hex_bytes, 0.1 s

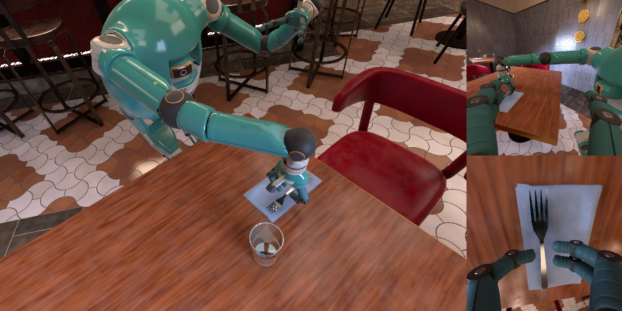R 112 633 427, -1 99 15, -66 -12 74, 23, tips 0 -21 129, 12 19 131, -12 20 130. L 134 368 882, -61 7 -79, -79 1 61, 126, tips 0 75 145, 12 -74 147, -12 -74 147. Camera 659, -5 74 67, 100 7 0

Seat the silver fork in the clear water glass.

8047FE83A7E4804801D0E800800800800800800800800800800800801800800800000800800800800800800800800800
